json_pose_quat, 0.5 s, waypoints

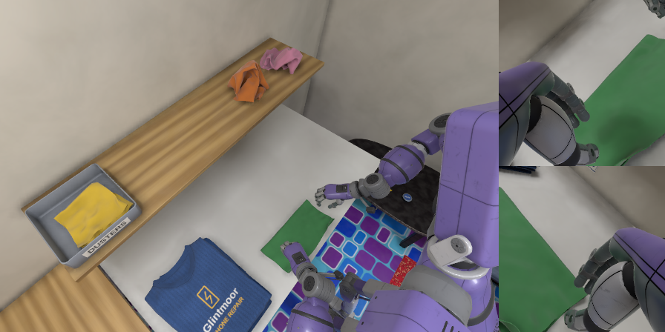R 368 -159 855, 12 10 -99, 89 42 16, 29, tips 15 25 124, 21 68 125, 4 68 125, -13 69 122. L 346 91 857, 12 -11 -99, -88 44 -16, 28, tips 15 -25 124, 21 -69 125, 4 -69 125, -12 -69 122. Base. Camera 304 392 1826, 36 -42 -83, -76 -65 0
{"right": {"position": [0.368, -0.159, 0.855], "rotation": [0.024, 0.531, 0.844, 0.077], "gripper": 0.029, "thumb": [0.015, 0.025, 0.124], "index": [0.021, 0.068, 0.125], "middle": [0.004, 0.068, 0.125], "ring": [-0.013, 0.069, 0.122]}, "left": {"position": [0.346, 0.091, 0.857], "rotation": [0.022, -0.522, 0.849, -0.080], "gripper": 0.028, "thumb": [0.015, -0.025, 0.124], "index": [0.021, -0.069, 0.125], "middle": [0.004, -0.069, 0.125], "ring": [-0.012, -0.069, 0.122]}, "base": [0.000, 0.000, 0.000]}

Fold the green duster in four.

{"right": {"position": [0.414, -0.167, 0.860], "rotation": [-0.013, 0.254, 0.967, 0.031], "middle": [0.004, 0.069, 0.125], "ring": [-0.012, 0.068, 0.122]}, "left": {"position": [0.339, -0.008, 0.862], "rotation": [-0.017, -0.243, 0.969, -0.031], "thumb": [0.015, -0.024, 0.124], "middle": [0.004, -0.069, 0.126], "ring": [-0.012, -0.068, 0.122]}}
